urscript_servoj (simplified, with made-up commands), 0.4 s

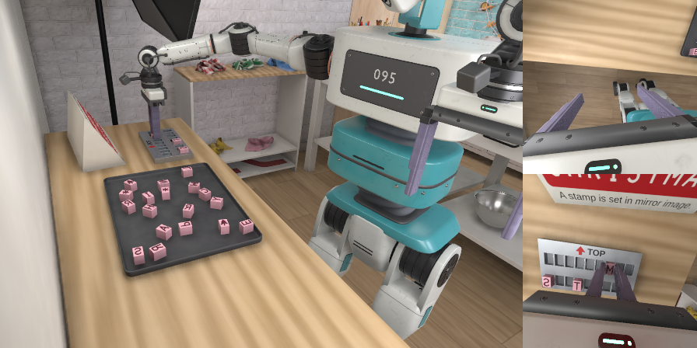R joints 69 92 -85 59 -81 77 -20, 295 -730 33, 0 0 -100, -22 -97 0, 22. L joints 105 63 -71 132 118 -109 77, 290 241 255, 0 0 -100, 4 -100 0, 128. Torso joints 385. Base. Camera 810 375 530, -60 -64 -48, -75 66 6
right: servoj([1.2051, 1.6005, -1.4816, 1.0340, -1.4180, 1.3368, -0.3576])
right: rq_move(210)
left: servoj([1.8378, 1.0941, -1.2316, 2.3037, 2.0671, -1.8993, 1.3509])
left: rq_move(0)
set_torso([0.385])
set_base([0.000, 0.000, 0.0000])

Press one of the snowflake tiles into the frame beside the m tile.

right: servoj([1.2155, 1.6048, -1.4669, 1.0365, -1.4305, 1.3596, -0.3566])
right: rq_move(195)
left: servoj([1.8367, 1.0959, -1.2318, 2.3050, 2.0663, -1.8985, 1.3501])
